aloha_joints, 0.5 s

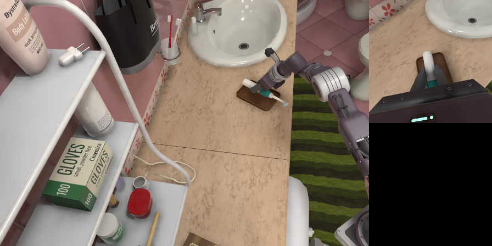R joints 16 72 -16 63 -110 -34 92, 766 -159 54, 55 14 -82, 24 -97 0, 27. Camera 94 427 1002, 58 -21 -79, -52 -84 -15
[0.286, 1.259, -0.271, 1.094, -1.915, -0.596, 1.598, 0.24]

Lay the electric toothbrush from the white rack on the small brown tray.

[0.292, 1.302, -0.297, 1.012, -1.923, -0.624, 1.633, 0.00]
